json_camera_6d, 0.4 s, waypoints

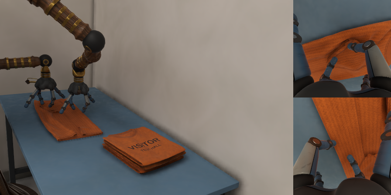R -436 71 1836, -7 95 29, -86 -21 47, 60, tips 0 -40 179, 146 0 158, 0 40 179, -144 0 159. L -657 39 1875, -8 95 29, -83 -23 51, 55, tips 0 38 179, 146 0 157, 0 -37 179, -145 0 158. Base. Camera 1489, 7 -95 -30
{"right": {"position": [-0.436, 0.071, 1.836], "rotation": [-0.506, 0.218, -0.834, -0.859, -0.210, 0.466], "gripper": 0.060, "thumb": [0.000, -0.040, 0.179], "index": [0.146, 0.000, 0.158], "middle": [0.000, 0.040, 0.179], "ring": [-0.144, 0.000, 0.159]}, "left": {"position": [-0.657, 0.039, 1.875], "rotation": [-0.550, 0.199, -0.811, -0.831, -0.228, 0.508], "gripper": 0.055, "thumb": [0.000, 0.038, 0.179], "index": [0.146, 0.000, 0.157], "middle": [0.000, -0.037, 0.179], "ring": [-0.145, 0.000, 0.158]}, "base": [0.000, 0.000, 0.000]}

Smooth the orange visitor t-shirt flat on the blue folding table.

{"right": {"position": [-0.436, 0.072, 1.837], "rotation": [-0.506, 0.218, -0.834, -0.859, -0.211, 0.466], "gripper": 0.060, "thumb": [0.000, -0.039, 0.179], "index": [0.146, 0.000, 0.158], "middle": [0.000, 0.040, 0.180], "ring": [-0.146, 0.000, 0.157]}, "left": {"position": [-0.649, 0.040, 1.873], "rotation": [-0.561, 0.199, -0.803, -0.824, -0.229, 0.519], "gripper": 0.056, "thumb": [0.000, 0.038, 0.179], "index": [0.146, 0.000, 0.157], "middle": [0.000, -0.037, 0.179], "ring": [-0.146, 0.000, 0.158]}, "base": [-0.003, 0.002, 0.015]}
